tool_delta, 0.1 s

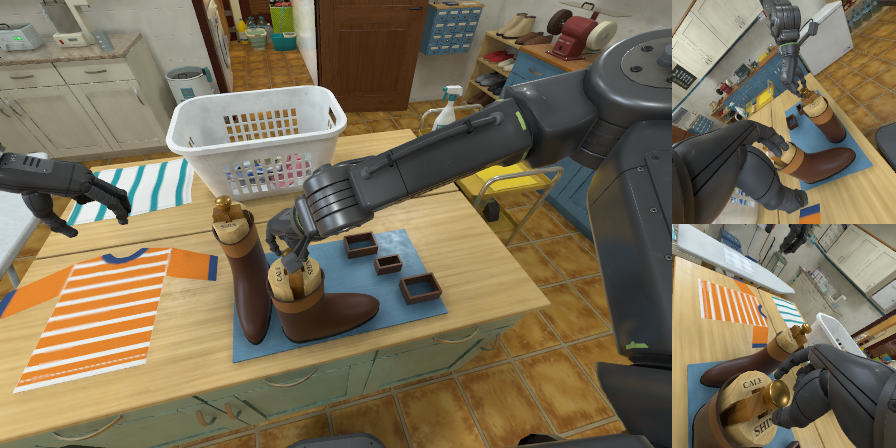R -80 392 282, 0 100 0, -78 0 63, 19, tips 3 17 105, 23 60 106, 5 37 59, -8 35 53, -18 34 47. L -353 297 268, 0 100 -1, -89 0 -47, 52, tips 13 -7 105, 20 -72 105, 6 -72 105, -8 -34 55, -18 -33 50. Base. Head -6 48. Camera 716, 0 74 67, 100 0 0

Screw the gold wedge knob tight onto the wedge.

R500500500500500500487t496511500i505490500m500500500r500500500l500500499 L500500500500500500501t500500500i500500500m500500500r500500500l500500500 B500500500 E500500
